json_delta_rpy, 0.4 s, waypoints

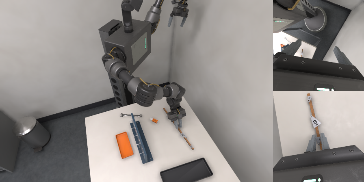R 587 -289 38, 35 -26 -90, -59 -81 0, 17. L 294 269 439, -19 -19 -96, 53 80 -27, 110. Base. Camera 705 -869 1029, -40 54 -74, 85 52 -8

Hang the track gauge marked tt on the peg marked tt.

{"right": {"position": {"x": -39.9, "y": -109.3, "z": 77.7}, "rotation": {"roll": 19.5, "pitch": 3.7, "yaw": -16.4}, "grip": 0.10}, "left": {"position": {"x": -0.1, "y": 0.1, "z": 0.0}}}
